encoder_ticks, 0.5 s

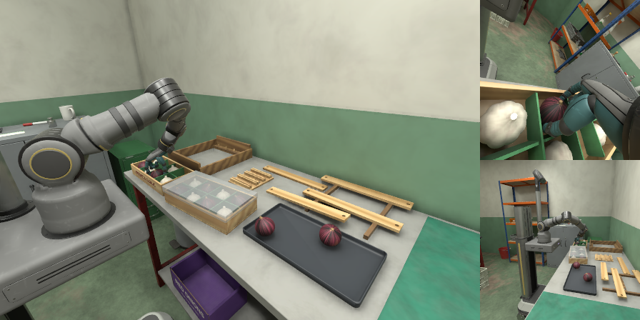R joints 17 67 62 97 -24 55 -92, 356 268 807, 1 0 -100, -72 69 -1, 33, tips 13 9 105, 12 72 105, 5 37 54. Torso joints 522. Base. Camera 43 -596 1204, 62 69 -38, 73 -68 -4
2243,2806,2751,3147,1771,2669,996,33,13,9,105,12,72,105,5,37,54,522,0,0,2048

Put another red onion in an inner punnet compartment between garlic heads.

2238,2817,2741,3144,1765,2660,992,30,13,10,105,13,71,105,5,37,55,522,0,0,2048
